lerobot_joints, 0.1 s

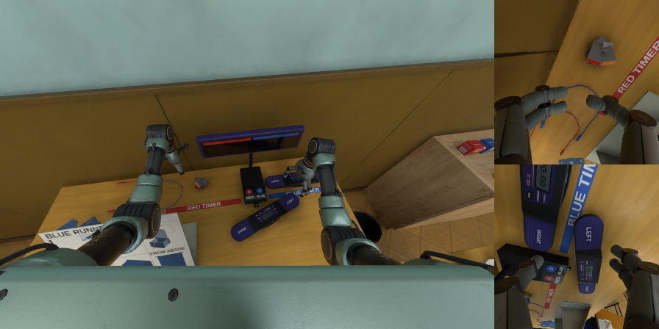R joints 18 5 86 18 -111 154, 483 -215 132, -13 22 -97, -87 -50 0, 101, tips 0 -60 146, 12 59 147, -12 59 147. L joints 30 11 69 8 -99 29, 571 328 136, -1 2 -100, -84 -54 0, 24, tips 0 21 130, 12 -20 130, -12 -20 130. Torso joints 819. Base. Head 0 55. Camera 127 1 810, 57 0 -82, 0 -100 0
{"right_j1.pos": 17.8, "right_j2.pos": 4.6, "right_j3.pos": 86.1, "right_j4.pos": 18.2, "right_j5.pos": -110.6, "right_j6.pos": 154.0, "right_grip.pos": 80, "right_thumb_x.pos": 0.0, "right_thumb_y.pos": -59.7, "right_thumb_z.pos": 146.0, "right_index_x.pos": 11.5, "right_index_y.pos": 58.6, "right_index_z.pos": 146.9, "right_middle_x.pos": -11.5, "right_middle_y.pos": 58.6, "right_middle_z.pos": 146.9, "left_j1.pos": 30.2, "left_j2.pos": 10.7, "left_j3.pos": 68.5, "left_j4.pos": 8.3, "left_j5.pos": -99.3, "left_j6.pos": 28.9, "left_grip.pos": 19, "left_thumb_x.pos": 0.0, "left_thumb_y.pos": 21.3, "left_thumb_z.pos": 129.5, "left_index_x.pos": 11.5, "left_index_y.pos": -19.8, "left_index_z.pos": 130.5, "left_middle_x.pos": -11.5, "left_middle_y.pos": -19.8, "left_middle_z.pos": 130.5, "t1.pos": 819.3, "forward.pos": 0.0, "left.pos": 0.0, "turn_left.pos": 0.0, "pan.pos": -0.1, "tilt.pos": 55.1}

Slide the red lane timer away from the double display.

{"right_j1.pos": 17.8, "right_j2.pos": 4.8, "right_j3.pos": 86.0, "right_j4.pos": 18.4, "right_j5.pos": -110.6, "right_j6.pos": 154.0, "right_grip.pos": 81, "right_thumb_x.pos": 0.0, "right_thumb_y.pos": -60.0, "right_thumb_z.pos": 145.4, "right_index_x.pos": 11.5, "right_index_y.pos": 58.9, "right_index_z.pos": 146.8, "right_middle_x.pos": -11.5, "right_middle_y.pos": 58.9, "right_middle_z.pos": 146.8, "left_j1.pos": 30.2, "left_j2.pos": 10.5, "left_j3.pos": 68.7, "left_j4.pos": 8.2, "left_j5.pos": -99.4, "left_j6.pos": 29.0, "left_grip.pos": 19, "left_thumb_x.pos": 0.0, "left_thumb_y.pos": 21.4, "left_thumb_z.pos": 129.2, "left_index_x.pos": 11.5, "left_index_y.pos": -20.1, "left_index_z.pos": 130.6, "left_middle_x.pos": -11.5, "left_middle_y.pos": -20.1, "left_middle_z.pos": 130.6, "t1.pos": 819.3, "forward.pos": 0.0, "left.pos": 0.4, "turn_left.pos": 0.0, "pan.pos": -0.2, "tilt.pos": 55.1}
